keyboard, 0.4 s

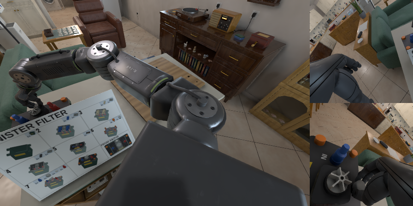R -537 417 314, -1 100 0, -100 -1 -5, 15, tips 13 24 104, 20 50 104, 4 52 105, -9 36 47, -18 36 43. L -522 165 -83, 0 100 0, 89 0 -45, 81, tips 13 10 103, 18 -89 104, 3 -90 105, -11 -90 102, -24 -88 86. Base. Head -63 52. Camera 1409, 0 78 62, 100 0 0

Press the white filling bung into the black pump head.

R> d1 r9 x15 L> a1
